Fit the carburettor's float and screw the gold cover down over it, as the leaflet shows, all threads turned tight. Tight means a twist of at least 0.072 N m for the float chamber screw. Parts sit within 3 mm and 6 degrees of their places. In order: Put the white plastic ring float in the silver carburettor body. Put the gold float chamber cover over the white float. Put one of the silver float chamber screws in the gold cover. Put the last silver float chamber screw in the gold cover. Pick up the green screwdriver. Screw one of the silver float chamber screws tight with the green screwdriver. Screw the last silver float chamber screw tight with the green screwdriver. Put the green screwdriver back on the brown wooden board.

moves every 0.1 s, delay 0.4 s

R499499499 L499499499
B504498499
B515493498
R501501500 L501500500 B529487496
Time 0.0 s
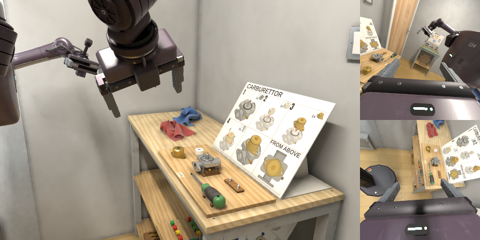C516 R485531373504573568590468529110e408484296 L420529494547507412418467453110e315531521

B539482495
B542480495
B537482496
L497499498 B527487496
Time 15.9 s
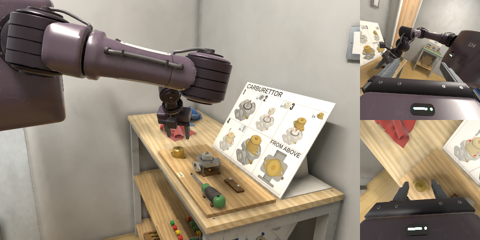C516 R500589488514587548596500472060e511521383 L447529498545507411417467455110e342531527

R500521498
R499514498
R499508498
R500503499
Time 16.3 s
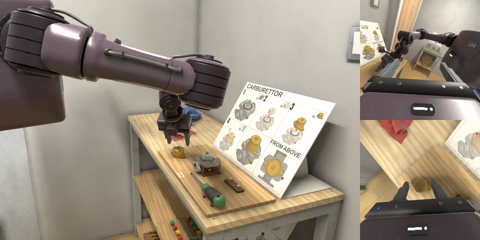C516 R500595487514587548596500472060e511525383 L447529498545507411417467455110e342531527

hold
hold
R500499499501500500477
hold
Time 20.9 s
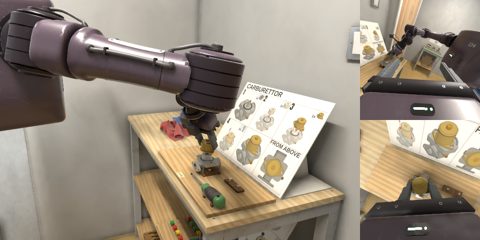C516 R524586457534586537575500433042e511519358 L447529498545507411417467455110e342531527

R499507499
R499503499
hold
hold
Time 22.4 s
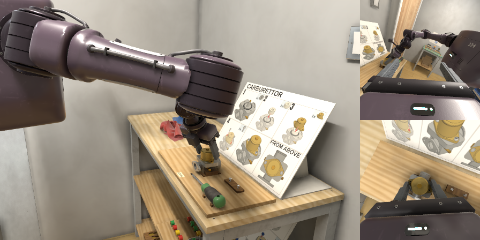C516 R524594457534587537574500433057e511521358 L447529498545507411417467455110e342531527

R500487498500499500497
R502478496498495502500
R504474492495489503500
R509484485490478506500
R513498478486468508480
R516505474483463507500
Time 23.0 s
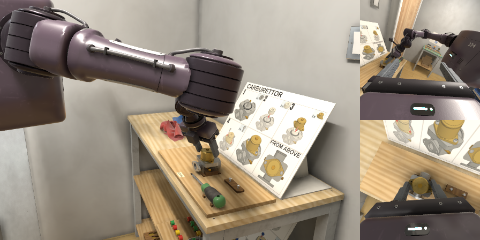C516 R524592457534587537574500433057e511520357 L447529498545507411417467455110e342531527

R516508474482462505486e505479520
R515515475483463502500e506470528 Le502500501
R516520476484467499496e503471531
R514522480487475498500e502486528
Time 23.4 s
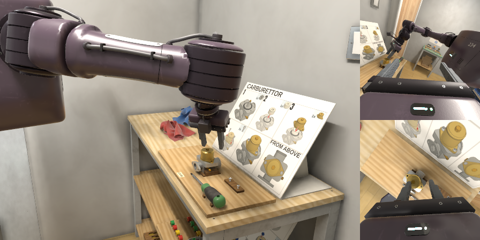C516 R528585451515593532592499460040e512515356 L447529498545507411417467455110e342531527

R510521486491482498500e502499520
R505517490495489499500e500503514
R503510494497494499500
R501504497499497499500
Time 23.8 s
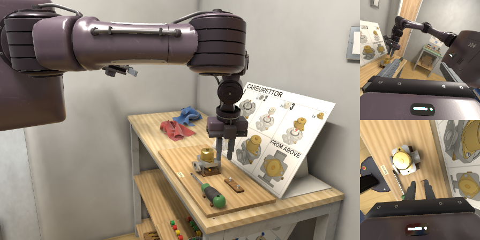C516 R535592441499600510599500515022e514504366 L447529498546507411417467455110e342532527

hold
hold
hold
hold
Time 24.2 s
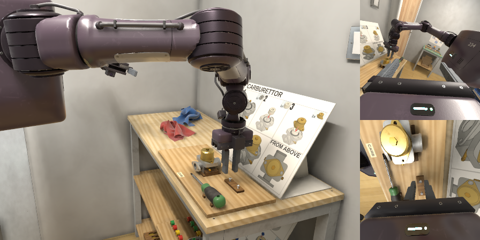C516 R538599436499600500594501533022e514504371 L447529498545507411417467455110e342531527

hold
R499500500
hold
hold
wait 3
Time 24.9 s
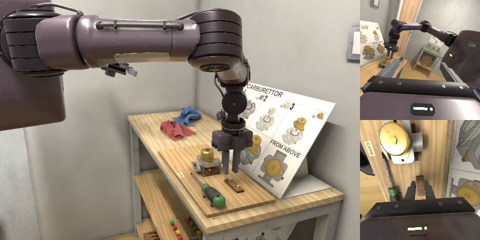C516 R538599436500600500594500534022e514504372 L447529498545507411417467455110e342531527

hold
R499506499
R499512498
R499512498
R500509499
R500505499
hold
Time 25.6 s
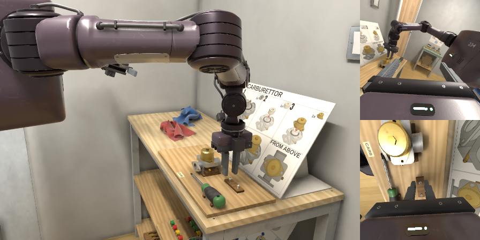C516 R538601437500600500594500534022e514504372 L447529498545507411417467455110e342531527

hold
R499499499500500500478
hold
hold
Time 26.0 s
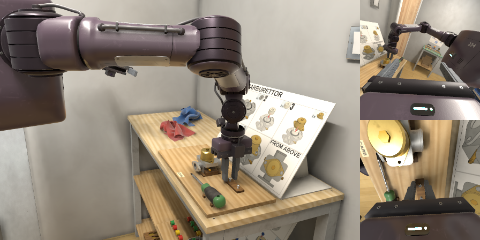C516 R538605436500600500594500534022e514506373 L447529498545507411417467455110e342531527

hold
hold
hold
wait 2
R499493499
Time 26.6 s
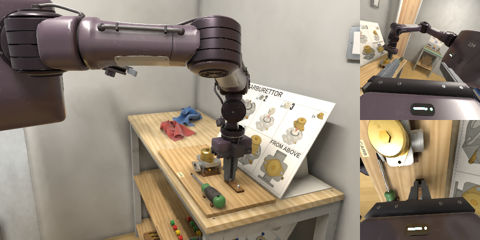C516 R538605436500600500594500534008e514506373 L447529498545507411417467455110e342531527

R499485499
R500473499
R498464500e499476500
R493460508e497467508
R487463517e495467517
R480476529e495478527
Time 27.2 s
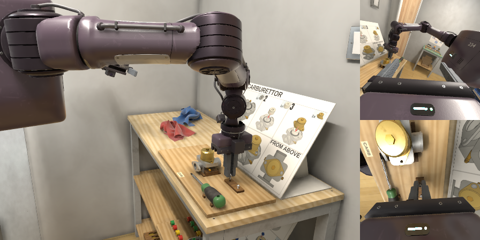C516 R538600436500600500594500534008e514505372 L447529498545507411417467455110e342531527

R473488539e495490536
R471497541
R474500539
R478502531
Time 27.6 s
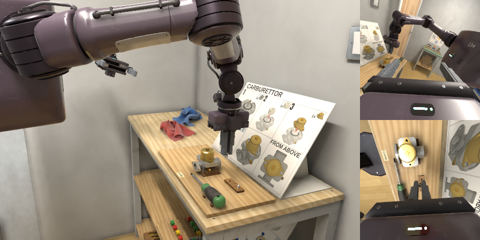C516 R535584442500600500594500534008e513493374 L447529498545507411417467455110e342532527

R484504521
R492506510
R497508502
hold
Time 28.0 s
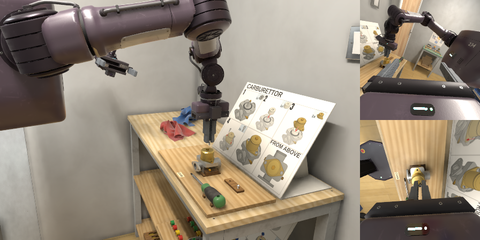C516 R523583460500600499594500534008e510490389 L447529498545507411417467455110e342531527

R500501499
hold
hold
hold
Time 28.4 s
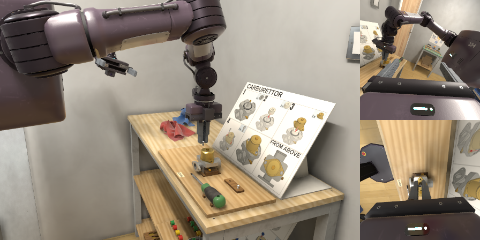C516 R520586465500600500594501534008e509492395 L447529498545507411417467455110e342531527

hold
hold
hold
hold
R500499497
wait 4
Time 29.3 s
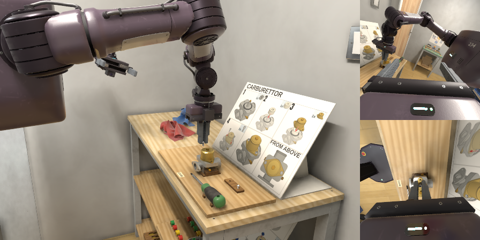C516 R520586465500600500594500534008e509493395 L447529498545507411417467455110e342531527

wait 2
R500504499
R500509499
R500513498
R500514498
R499512498
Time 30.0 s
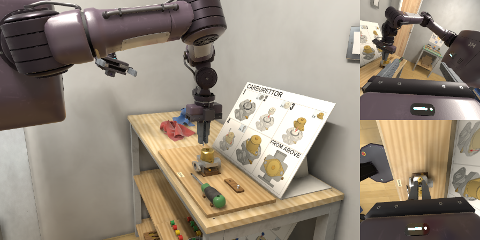C516 R520586465500600500594500534008e509493395 L447529498545507411417467455110e342531527

R499508499
R499506499
R499504498
hold
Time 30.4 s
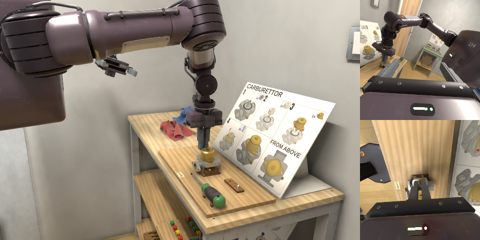C516 R520592464500600500594500534008e509495396 L447529498545507411417467455110e342531527

hold
R500499499
hold
hold
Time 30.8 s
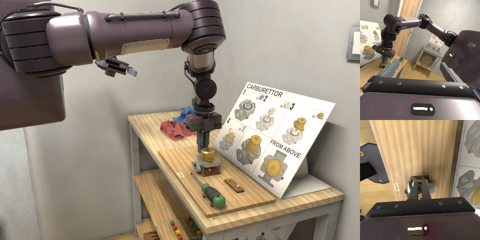C516 R520595464500600500594500534008e509497396 L447529498545507411417467455110e342531527

R500501498
R500502498500500500510
R499502499500500500509
R499500499
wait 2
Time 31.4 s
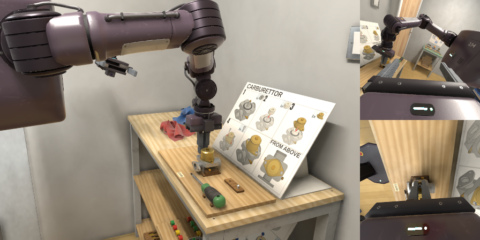C516 R520595465500600500594500534008e509497396 L447529498545507411417467455110e342531527

hold
hold
hold
R500494499
R500487498
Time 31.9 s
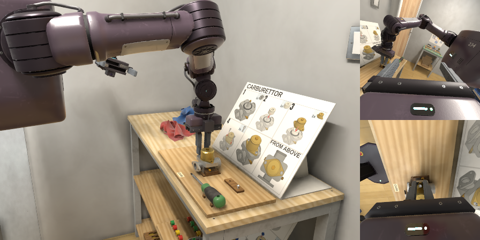C516 R520596465500600500594500534017e509498397 L447529498545507411417467455110e342531527

R501476496
R503471492
R512481477
R521495461500500500503
R526501453
R526503453
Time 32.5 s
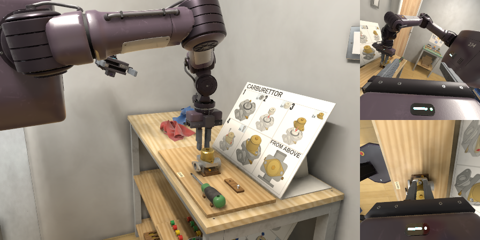C516 R520590464500600500594500534017e509495395 L447529498545507411417467455110e342531527

R524506456e502498470
R522509459e501501473
R519515464
R516521470
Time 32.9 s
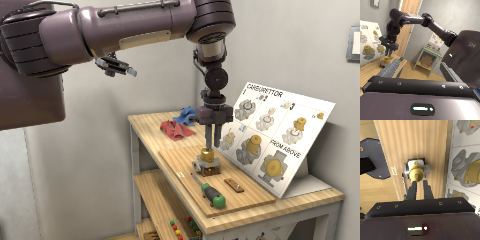C516 R528585450500600500594500534017e512492382 L447529498545507411417467455110e342531527

R513522476
R509519482
R505513488
R503507493
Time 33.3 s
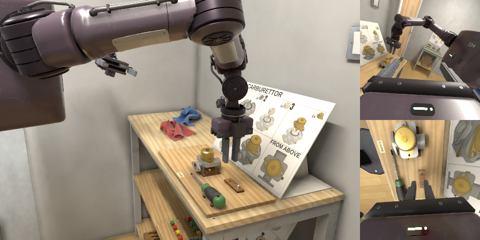C516 R538590432500600500594500534020e513493368 L447529498545507411417467455110e342532527

R501502497
hold
hold
hold
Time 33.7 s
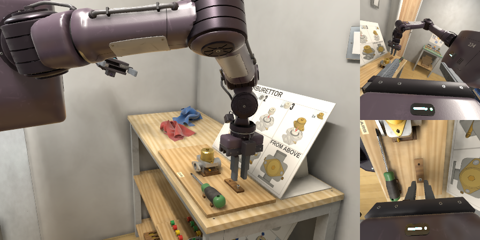C516 R543599424500600500594500534020e513497364 L447529498546507411417467455110e342532527

hold
hold
R499499500
hold
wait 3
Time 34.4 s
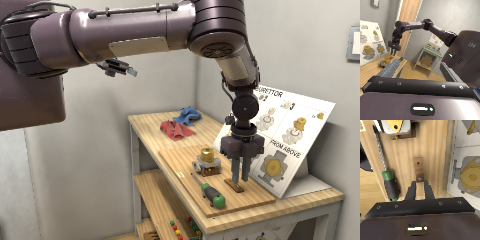C516 R543599424500600500594500534020e513497364 L447529498545507411417467455110e342532527

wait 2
R499506499
R499512499
R499513499
R500510499
hold
R499501499
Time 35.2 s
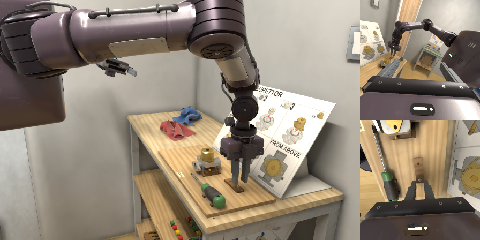C516 R543601424500600500594500534020e513497364 L447529498545507411417467455110e342532527

R499499499501500500480
hold
hold
hold
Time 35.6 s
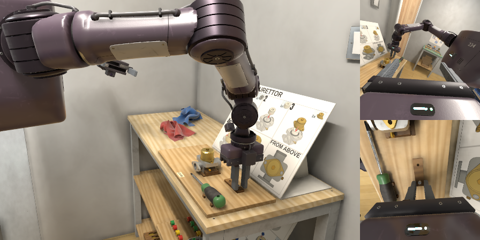C516 R543605424500600499594500534020e513500365 L447529498545507411417467455110e342532527

hold
hold
hold
hold
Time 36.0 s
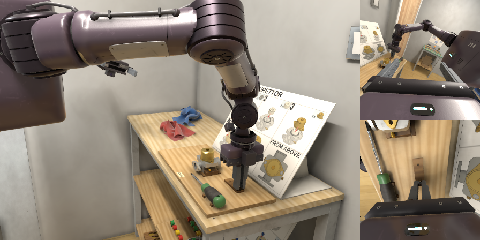C516 R543605424500600500594500534008e513500365 L447529498545507411417467455110e342532527

R499493499
R499484499
R499471500
R496462503
R488462514
R480469525499500500500
R475482534e500490528
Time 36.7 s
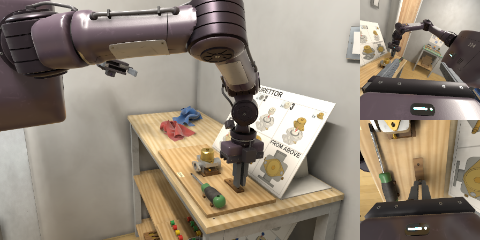C516 R543602424500600500594500534008e513498364 L447529498545507411417467455110e342532527

R472494538e500495533
R475499534
R480500526
R486499517
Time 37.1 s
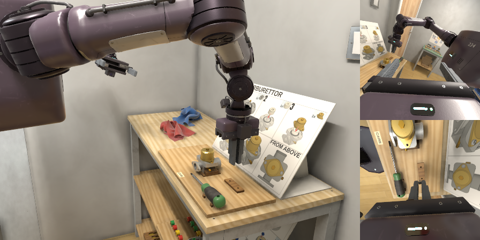C516 R539586430500600500594500534008e512492365 L447529497545507411417467455110e342532527

R492499509
R496500503
hold
hold
